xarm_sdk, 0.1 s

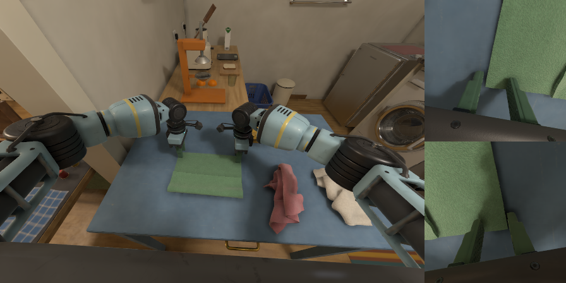R 560 -88 820, -12 0 -99, 99 -5 -12, 34. L 574 161 822, -12 0 -99, -99 3 12, 33. Base. Head 3 48. Camera 182 4 1333, 67 3 -74, 5 -100 0
right.set_servo_cartesian([560.5, -87.7, 819.9, -172.9, 0.3, 87.4])
right.set_gripper_position(261)
left.set_servo_cartesian([573.5, 160.6, 822.4, 173.3, -0.4, -92.0])
left.set_gripper_position(259)
base.move(0.0, 0.0, 0.0)
head.move(3.0, 48.0)

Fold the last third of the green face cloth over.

right.set_servo_cartesian([560.3, -87.7, 814.8, -172.9, 0.3, 87.4])
left.set_servo_cartesian([573.7, 160.0, 817.6, 173.3, -0.4, -91.9])
base.move(0.1, -0.2, 0.0)
